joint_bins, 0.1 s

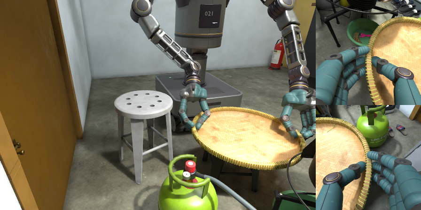R joints 65 115 28 83 159 61 -144, 627 -277 283, 71 -24 -66, -38 -92 -7, 14, tips 0 -21 231, 37 9 231, 0 22 235, -37 11 231. L joints 48 118 45 40 8 13 -20, 835 177 283, 63 -43 -65, -42 -89 17, 14, tips 0 22 232, 37 -9 231, 0 -21 235, -37 -10 232. Torso joints 34. Camera 1441 -677 822, -88 22 -43, 25 97 0

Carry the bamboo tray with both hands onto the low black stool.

128 128 128 128 128 128 128 18 128 126 128 128 129 128 128 130 128 128 128 128 128 128 128 128 128 128 128 18 128 130 128 128 127 128 128 126 128 128 127 127 128
